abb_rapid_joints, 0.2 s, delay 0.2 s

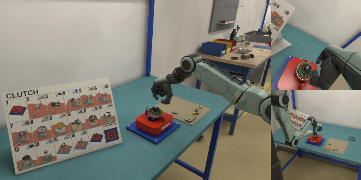R joints -15 4 104 -3 -69 13, 597 156 140, 3 9 -100, 100 7 3, 13, tips 22 34 129, 23 80 131, 8 53 90, -13 48 80. Torso joints 841. Base. Camera -148 694 587, 81 -43 -39, -46 -89 3
MoveAbsJ [-15.2,4.3,103.8,-3.0,-69.0,12.7], vmax, fine, tool0;
g_MoveTo 13.5;
Set_thumb [22.2,33.7,128.8];
Set_index [23.2,79.9,131.0];
Set_middle [7.5,52.6,89.6];
Set_ring [-13.4,48.1,79.7];
Set_torso [841.1];
Set_base [0.0,0.0,0.0];

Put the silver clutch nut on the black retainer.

MoveAbsJ [1.3,5.5,98.0,16.1,-68.7,-19.9], vmax, fine, tool0;
g_MoveTo 13.3;
Set_thumb [22.3,33.8,129.1];
Set_index [23.2,79.9,130.9];
Set_middle [7.4,52.0,89.1];
Set_ring [-13.3,48.1,79.9];
